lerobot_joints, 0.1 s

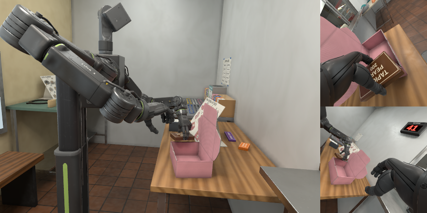R joints 51 129 -87 124 14 49 57, 289 -387 315, 40 41 -82, 58 58 57, 36, tips 12 15 104, 17 63 105, 3 63 105, -10 64 102, -23 65 92. L joints 30 39 -42 105 -111 70 145, 458 111 117, -1 1 -100, -25 97 1, 72, tips 12 4 105, 20 -82 106, 5 -80 106, -9 -36 47, -18 -36 43. Torso joints 786. Base. Camera 234 -1055 503, 8 98 -19, 100 -7 4
{"right_j1.pos": 50.9, "right_j2.pos": 129.1, "right_j3.pos": -86.9, "right_j4.pos": 123.7, "right_j5.pos": 13.6, "right_j6.pos": 49.0, "right_j7.pos": 57.1, "right_grip.pos": 44, "right_thumb_x.pos": 12.4, "right_thumb_y.pos": 15.2, "right_thumb_z.pos": 104.2, "right_index_x.pos": 17.2, "right_index_y.pos": 63.3, "right_index_z.pos": 105.5, "right_middle_x.pos": 3.5, "right_middle_y.pos": 63.3, "right_middle_z.pos": 105.0, "right_ring_x.pos": -10.3, "right_ring_y.pos": 63.6, "right_ring_z.pos": 101.9, "right_little_x.pos": -23.3, "right_little_y.pos": 65.3, "right_little_z.pos": 92.1, "left_j1.pos": 30.3, "left_j2.pos": 38.5, "left_j3.pos": -41.8, "left_j4.pos": 104.6, "left_j5.pos": -111.0, "left_j6.pos": 70.1, "left_j7.pos": 145.5, "left_grip.pos": 90, "left_thumb_x.pos": 12.1, "left_thumb_y.pos": 4.0, "left_thumb_z.pos": 105.0, "left_index_x.pos": 19.6, "left_index_y.pos": -81.5, "left_index_z.pos": 105.8, "left_middle_x.pos": 4.9, "left_middle_y.pos": -80.4, "left_middle_z.pos": 105.5, "left_ring_x.pos": -8.7, "left_ring_y.pos": -36.4, "left_ring_z.pos": 46.9, "left_little_x.pos": -18.5, "left_little_y.pos": -35.7, "left_little_z.pos": 42.6, "t1.pos": 785.6, "forward.pos": 0.0, "left.pos": 0.0, "turn_left.pos": 0.0}

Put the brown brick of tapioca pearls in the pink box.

{"right_j1.pos": 50.9, "right_j2.pos": 129.2, "right_j3.pos": -87.0, "right_j4.pos": 123.7, "right_j5.pos": 13.6, "right_j6.pos": 49.2, "right_j7.pos": 57.1, "right_grip.pos": 44, "right_thumb_x.pos": 12.3, "right_thumb_y.pos": 14.6, "right_thumb_z.pos": 104.2, "right_index_x.pos": 17.2, "right_index_y.pos": 63.8, "right_index_z.pos": 104.9, "right_middle_x.pos": 3.5, "right_middle_y.pos": 63.3, "right_middle_z.pos": 104.8, "right_ring_x.pos": -10.3, "right_ring_y.pos": 63.6, "right_ring_z.pos": 101.9, "right_little_x.pos": -23.3, "right_little_y.pos": 64.8, "right_little_z.pos": 92.1, "left_j1.pos": 42.0, "left_j2.pos": 29.6, "left_j3.pos": -52.5, "left_j4.pos": 94.0, "left_j5.pos": -105.7, "left_j6.pos": 71.2, "left_j7.pos": 136.9, "left_grip.pos": 71, "left_thumb_x.pos": 12.6, "left_thumb_y.pos": -11.8, "left_thumb_z.pos": 107.0, "left_index_x.pos": 19.5, "left_index_y.pos": -75.4, "left_index_z.pos": 106.8, "left_middle_x.pos": 5.4, "left_middle_y.pos": -69.6, "left_middle_z.pos": 104.5, "left_ring_x.pos": -9.0, "left_ring_y.pos": -35.8, "left_ring_z.pos": 46.5, "left_little_x.pos": -18.1, "left_little_y.pos": -35.2, "left_little_z.pos": 43.0, "t1.pos": 785.6, "forward.pos": 0.0, "left.pos": 0.0, "turn_left.pos": 0.0}
